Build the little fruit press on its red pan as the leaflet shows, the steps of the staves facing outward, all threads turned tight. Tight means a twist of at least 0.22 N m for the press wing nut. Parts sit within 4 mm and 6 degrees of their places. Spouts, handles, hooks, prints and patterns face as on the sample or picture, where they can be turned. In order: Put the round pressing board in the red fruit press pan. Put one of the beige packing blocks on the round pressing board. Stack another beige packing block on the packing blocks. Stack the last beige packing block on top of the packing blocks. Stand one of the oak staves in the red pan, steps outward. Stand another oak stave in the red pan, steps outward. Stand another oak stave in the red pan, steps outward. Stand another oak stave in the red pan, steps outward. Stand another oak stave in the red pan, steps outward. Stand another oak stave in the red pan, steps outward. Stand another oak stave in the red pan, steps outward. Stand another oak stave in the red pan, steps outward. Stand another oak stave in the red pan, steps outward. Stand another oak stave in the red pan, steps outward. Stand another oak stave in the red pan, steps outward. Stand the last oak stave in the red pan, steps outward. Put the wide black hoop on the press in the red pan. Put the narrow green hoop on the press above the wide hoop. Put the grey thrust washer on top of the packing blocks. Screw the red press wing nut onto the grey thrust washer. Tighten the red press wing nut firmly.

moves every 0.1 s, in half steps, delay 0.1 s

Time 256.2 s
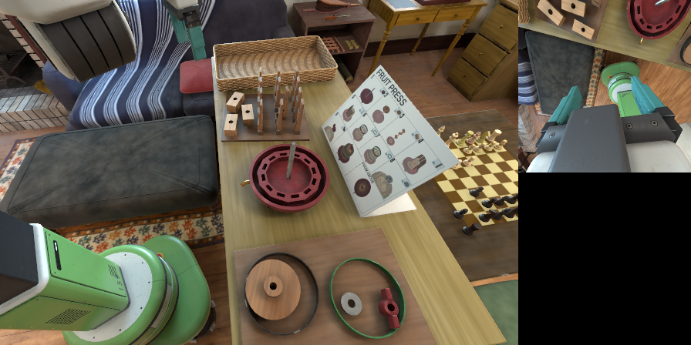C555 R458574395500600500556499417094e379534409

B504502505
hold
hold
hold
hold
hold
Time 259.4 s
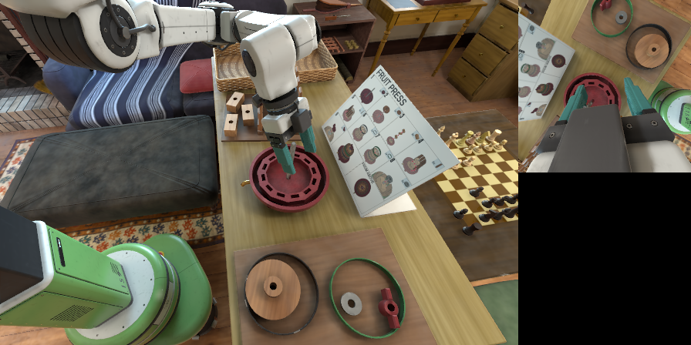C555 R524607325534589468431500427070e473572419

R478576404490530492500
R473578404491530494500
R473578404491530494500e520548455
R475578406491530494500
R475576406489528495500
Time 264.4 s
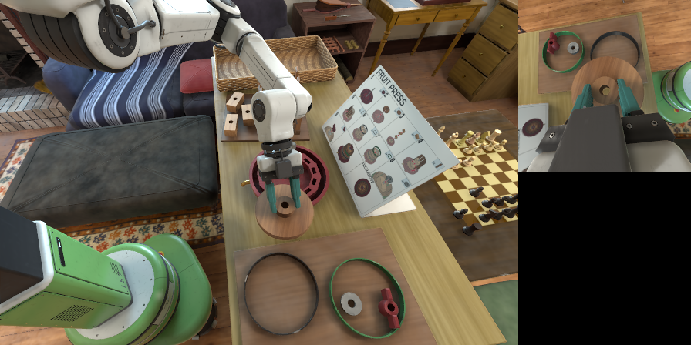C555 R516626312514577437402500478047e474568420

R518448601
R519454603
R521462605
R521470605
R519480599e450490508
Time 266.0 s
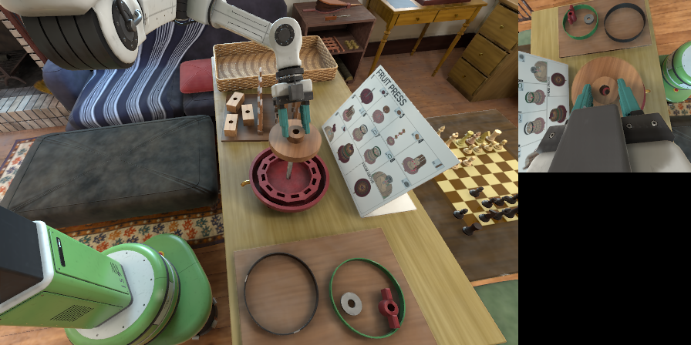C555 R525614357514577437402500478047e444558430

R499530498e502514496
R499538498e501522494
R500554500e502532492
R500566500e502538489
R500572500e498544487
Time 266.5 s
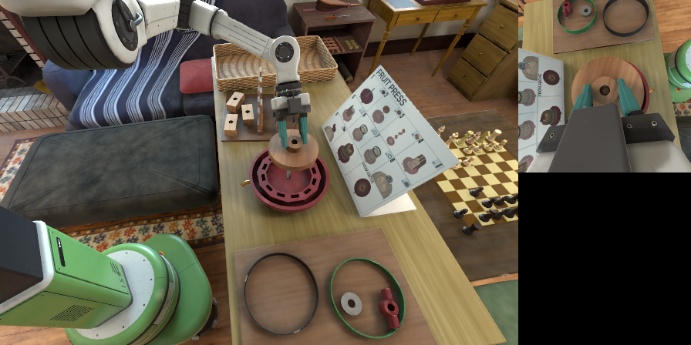C555 R525626357513577437402499478047e444563429

R500572500e501544484
R500572500e501542484
R500572500e503542483
R500572500e502542482
R500570500e504540481
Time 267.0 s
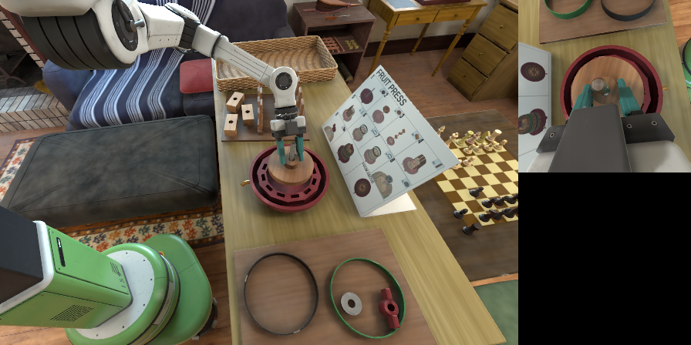C555 R525646357513577437402499478047e444575425

R500558500e503534483
R500544500e503526486
R500530500e500518490
R499522498500500500515e500512493
R499512498
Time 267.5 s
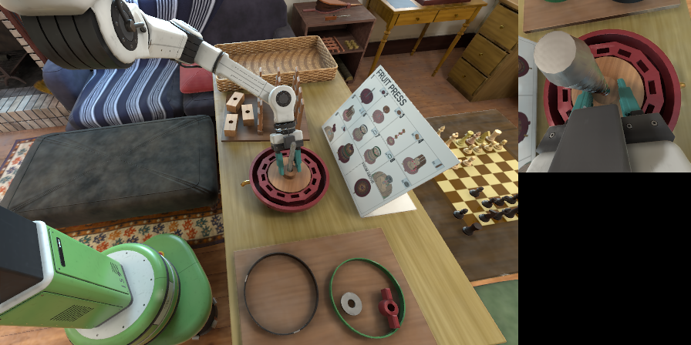C555 R525659357514577437402500478047e445583421

R500502500
R500500500500500500500
hold
hold
hold
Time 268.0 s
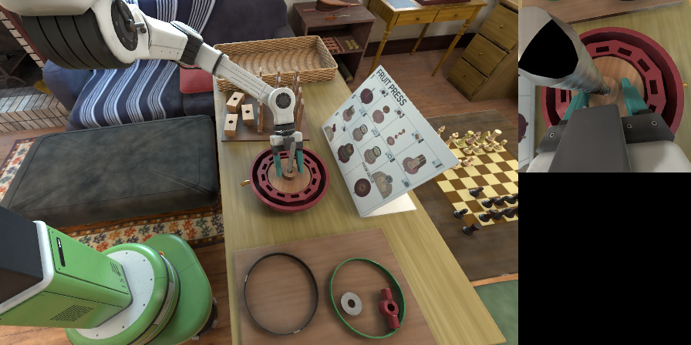C555 R525660357514577437402500479062e445584420

hold
R497488507
R496472515
R495450528
R490432538500500500504e478454525
R480428552503502501500
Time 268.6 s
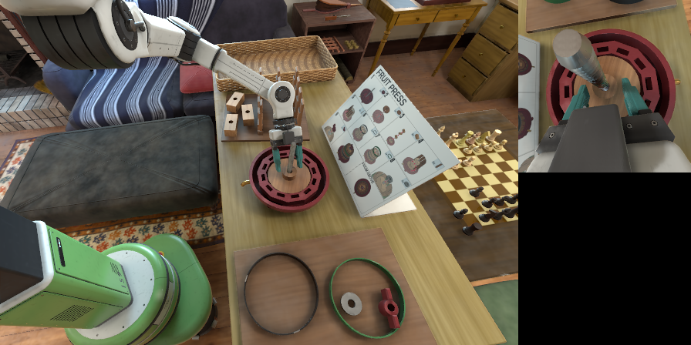C555 R524654360514577437402500478062e443581422

R466438560508504502500
R441472569519508504500e457438522
R418508578531512506500e453434520
R405528584533514506500e450438515
R403532585535514505500e448444509
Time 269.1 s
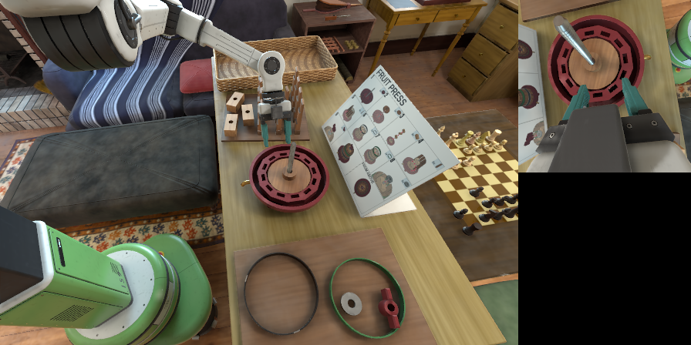C555 R512644377509585448401500484062e432565429

R405532584535514505500e450448505
R405530584537514504500e442466496
R406530586537514504500e429484488
R407530583536514502500e419502478
R416526576533512502500e427500477
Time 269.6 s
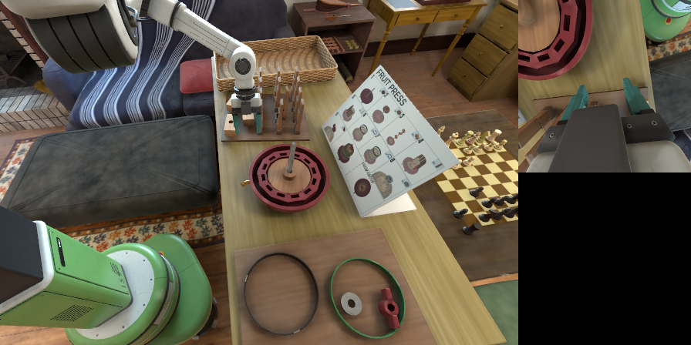C555 R487652400501597477400500496066e416554429

R429522566527510501500e438502477
R449516547520508501500e448512477
R469510529514504500500
R486504512507502500500
hold
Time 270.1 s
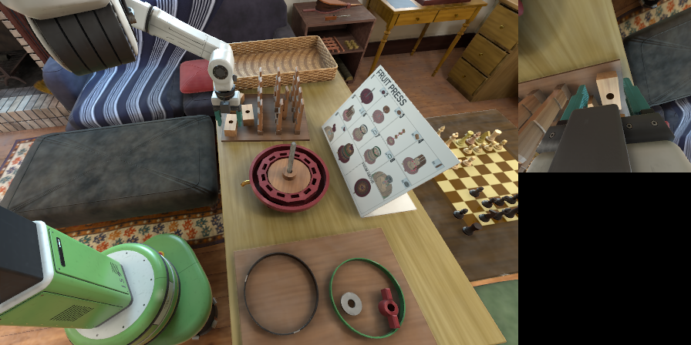C555 R471658415500600499400500504066e400556423

hold
hold
R500512500
R498526501
R498542501
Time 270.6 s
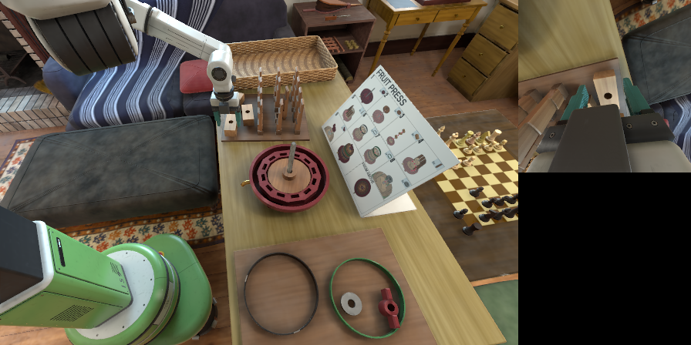C555 R470660416500600500400500505066e400556423

R501548502500500500470
R501544502
R500530500
hold
R500504500
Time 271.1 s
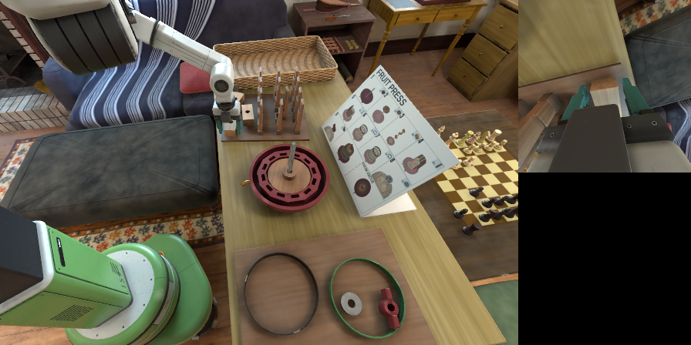C555 R470670416500600500400500505060e402564422

R500500500
hold
hold
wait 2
R500486500
R502470499
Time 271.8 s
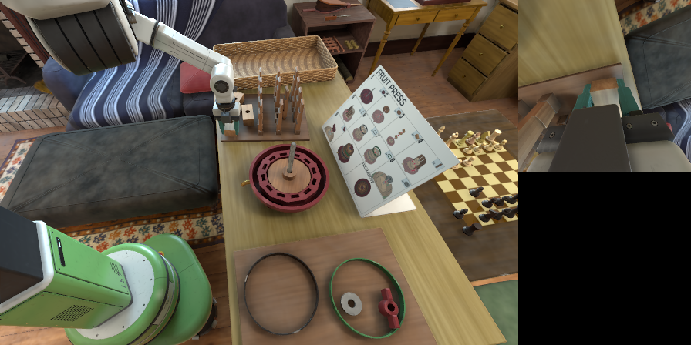C555 R470670416500600500400500505045e402564422

R504446495
R509426489
R524418471500498500500
R542422452500496500500
R556432433500494500500
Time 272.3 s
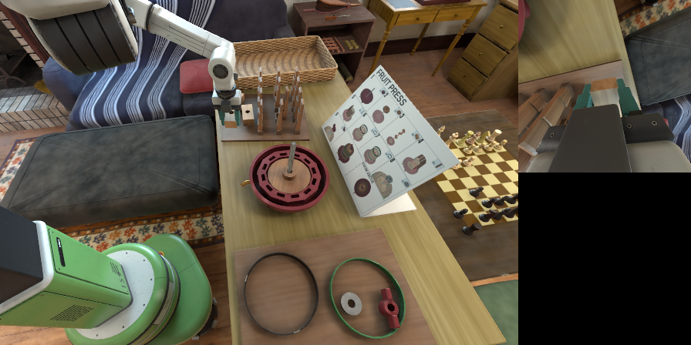C555 R474653412500600500400500504045e401555424

R563438426500492500500
R566442423500492500500
R567442421498494501500
R567444421498494501500
R567444421500494500500
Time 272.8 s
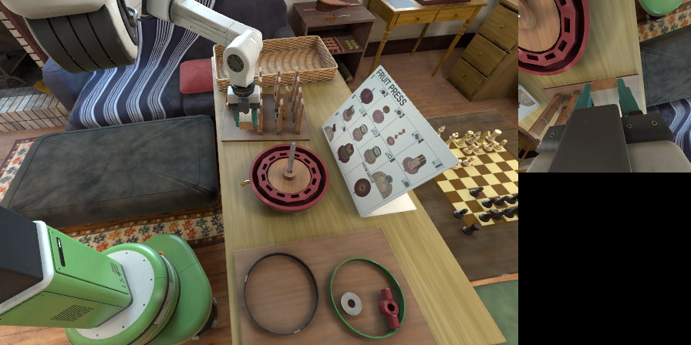C555 R491637392500600500400500498045e418554429

R568444422502492499500e612498511
R567446421500492500500
R568450419500494500500
R570452418500494500500
R572456417500492500500
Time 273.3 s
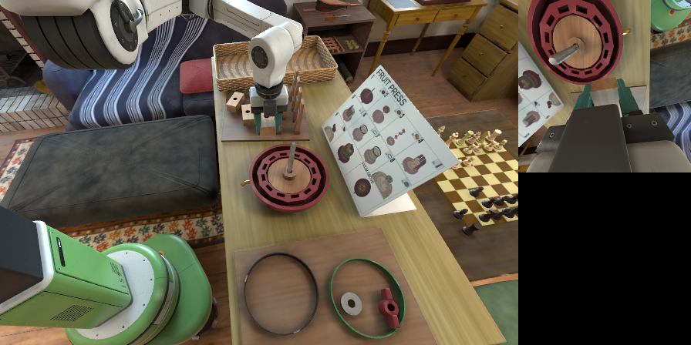C555 R508623370500600500400500491045e449555431

R572462417499492498500e623494467
R565472422499494498500
R558482432500494500500
R537500455500496500500
R519512478
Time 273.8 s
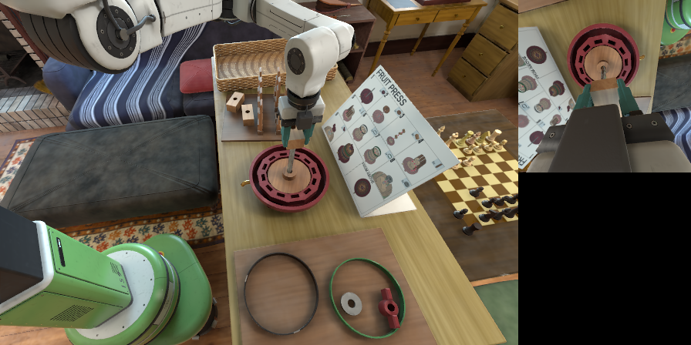C555 R525615350499600500401499485045e479555421

R505512494
hold
hold
hold
R498508501
R497516502502498499500
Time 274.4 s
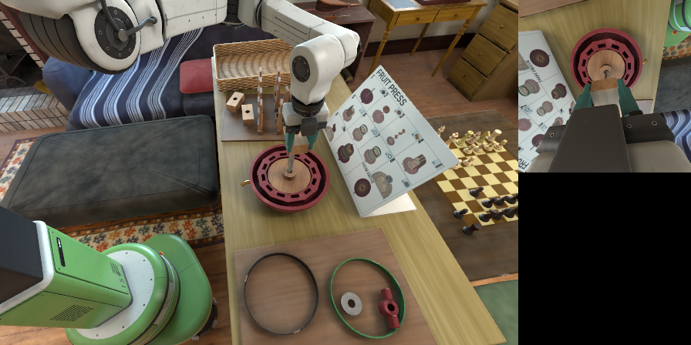C555 R526617349500600500401500485045e483556419

R497522502
R498526501
R500540500
R500556500
R500568500
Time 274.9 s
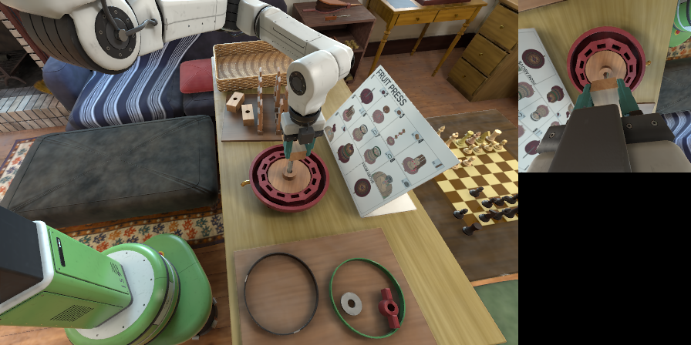C555 R526626349500600500401500484045e482560419

R500574500e493534493
R500578500e495536489
R500576500e493536490
R500566500
R499552498
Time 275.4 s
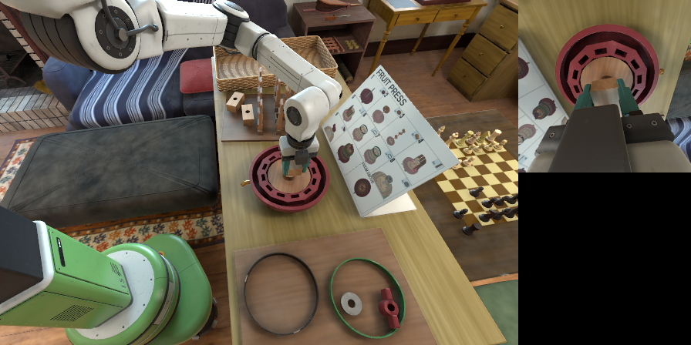C555 R526646349500600500401500484045e480570416

R499538498
R500524500500500500517
R500510500
R500502500
hold
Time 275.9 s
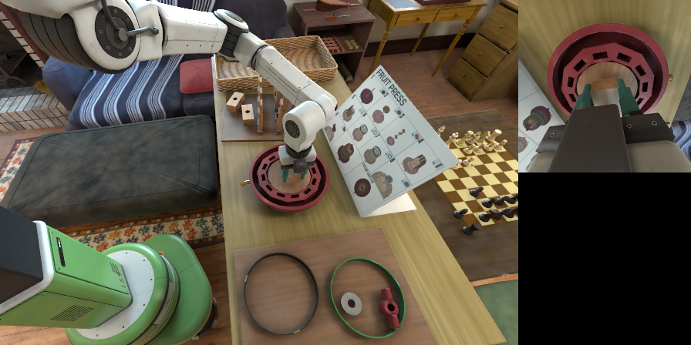C555 R526654349500600500401500484051e479575414

hold
hold
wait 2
R500486500
R500468500
R498442501
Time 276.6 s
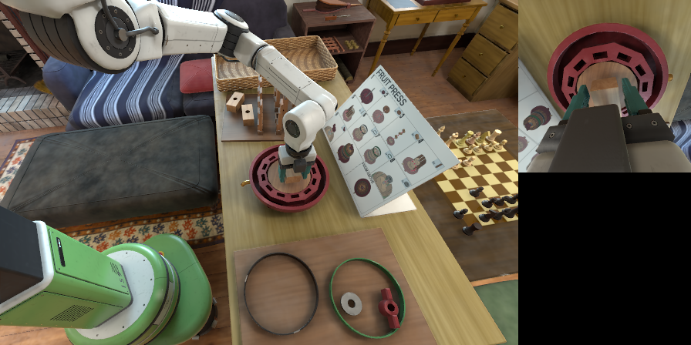C555 R526653349500600500401500484062e479575415

R500422500
R499410498e510450515
R500404500500500500504
R498402504500498500500
R493408512500492500500
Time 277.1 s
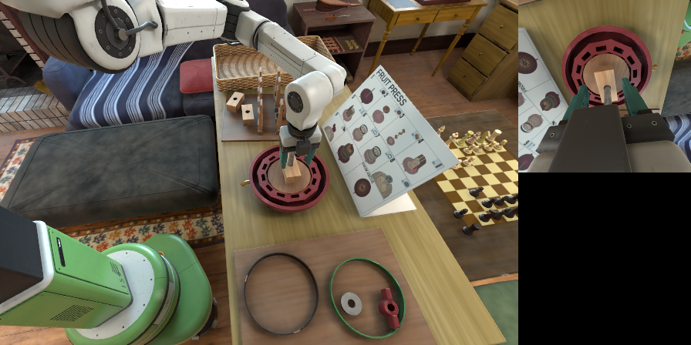C555 R526632349500600500401501484062e481564418

R479440543500472500500
R461476578500448500500e411486544
R451504601498432501500e381498545
R448516608498428501500e368512534
R446520609500426500500e366514524
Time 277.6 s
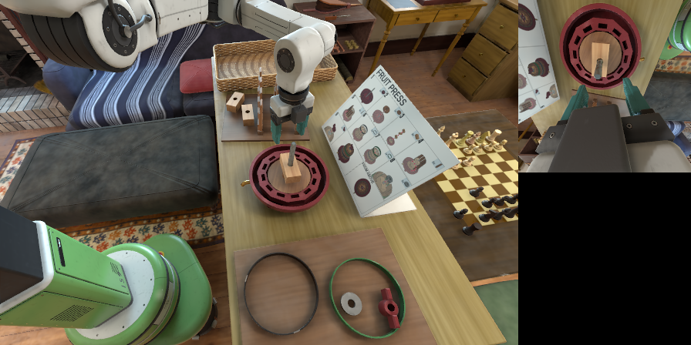C555 R519620364501600500412501452066e465558426

R446520609501426502500
R446520609501426502500
R447522611500426500500
R446522609500426500500
R446520609500426500500e404506483
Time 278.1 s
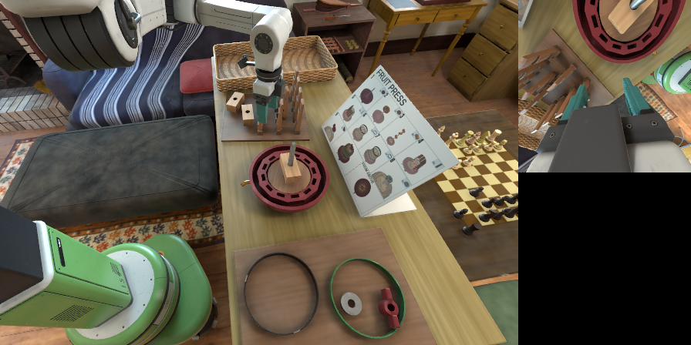C555 R505625393500600500462500408066e431562429

R446520609501426502500
R446520609501426502500
R446520609502426499500
R447520611502428499500
R447520611500428500500e462508483
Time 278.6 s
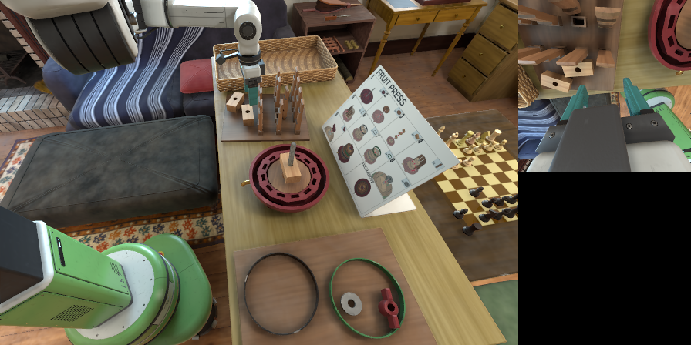C555 R491631422500600500529500404066e409565424

R448520608501426502500e474506486
R446520609503426501500e480506489
R450524607502428499500
R455540594500438500500
R465560572500450500500
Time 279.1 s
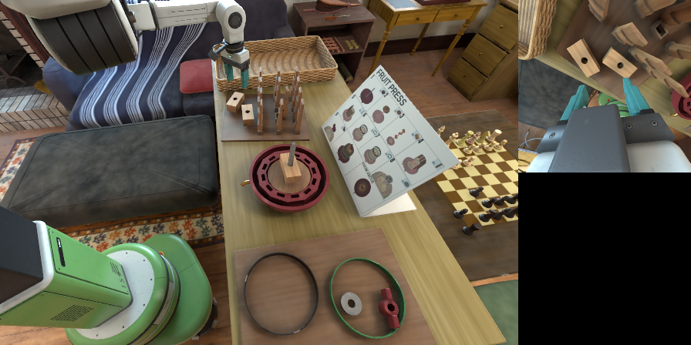C555 R478637452500600500583500444066e402568420

R480578542503472501500
R492584517503490501500
R501568502e515526494
R502544499e511514498
R502518499e506508498
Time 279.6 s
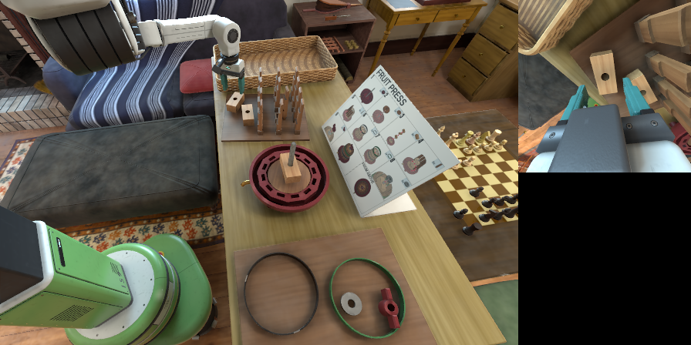C555 R472655462500600500594500466066e406577418

R502506499500500500500
hold
hold
R502508499
R502520499
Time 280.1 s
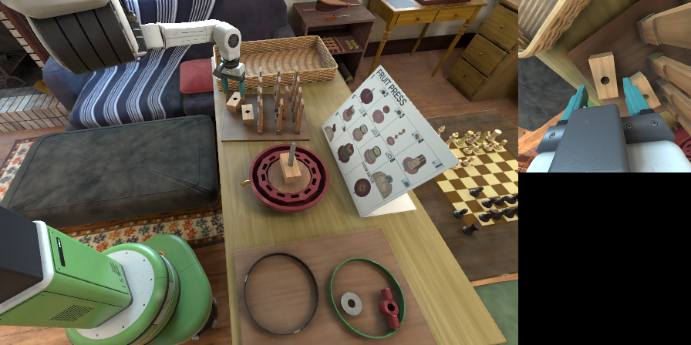C555 R473658462500600500594500466066e406578417

R502534499
R502542499502500499470
R502538499
R500526500
R498510501
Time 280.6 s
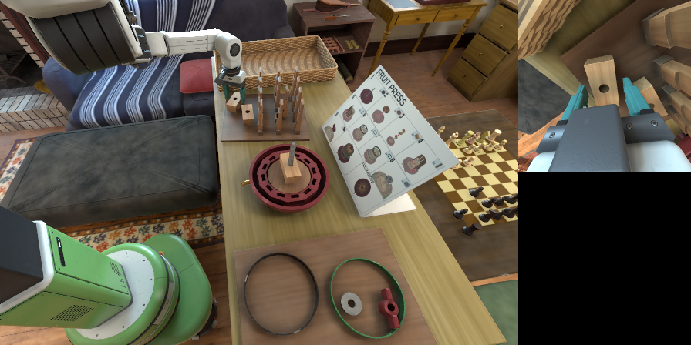C555 R473667462500600500594500466066e409583416

hold
hold
R500500500
hold
hold
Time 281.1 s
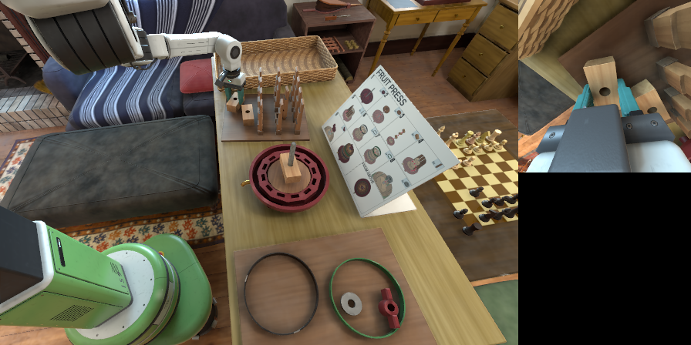C555 R473668462500600500594500466046e409583416

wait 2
R500486500
R500468500
R500442500e483468511
R500420500e480458516
R499408498e479454515
R501404497
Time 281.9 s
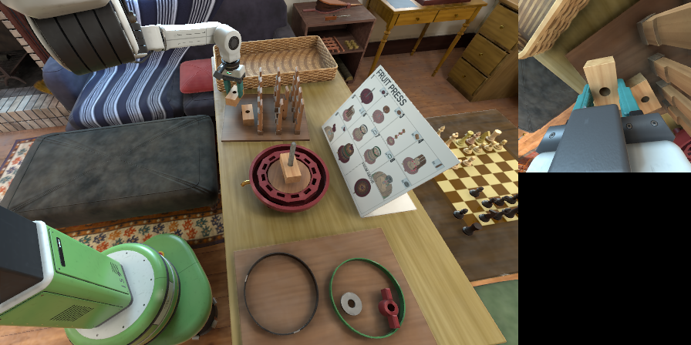C555 R473657462500600501594500466046e406578417

R507404488498504501500
R514408474498508501500
R529426444500516500500e490466510
R542446416500524500500e498476508
R551462397500530500500e510490508
